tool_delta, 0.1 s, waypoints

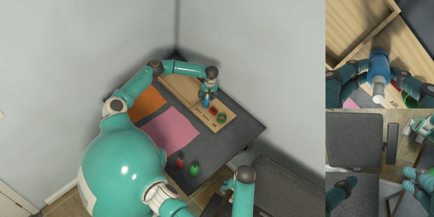R 288 1323 422, 0 100 -1, -86 0 51, 69, tips 0 -44 145, 12 43 146, -12 43 146. L 236 1468 1039, 0 100 -1, 100 0 -8, 26, tips 0 22 146, 12 -21 147, -12 -21 147. Base. Camera 1550, -1 83 55, 100 2 0

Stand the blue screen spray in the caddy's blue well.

R500500500500500500501t500499500i500501500m500501500 L500500499500500500515t500509500i500491500m500491500 B500500500
